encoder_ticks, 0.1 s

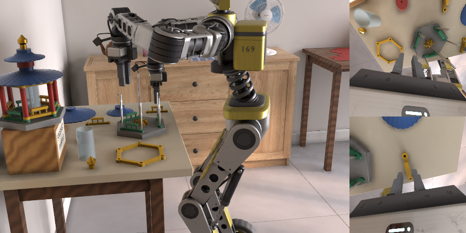R joints 83 18 -99 116 -101 83 -98, 307 -9 856, 0 0 -100, 31 -95 0, 26. L joints 112 79 -96 127 103 -100 39, 321 309 1013, 0 0 -100, -17 -98 0, 22. Torso joints 389. Base. Camera -168 1593 1358, 23 -92 -33, -97 -23 -2
2988,2249,924,3372,896,2997,934,26,3322,2947,955,3498,3217,911,2494,22,389,0,0,2048

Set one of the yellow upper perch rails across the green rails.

2977,2250,913,3368,880,2988,933,26,3322,2947,955,3498,3217,911,2494,22,389,0,0,2048
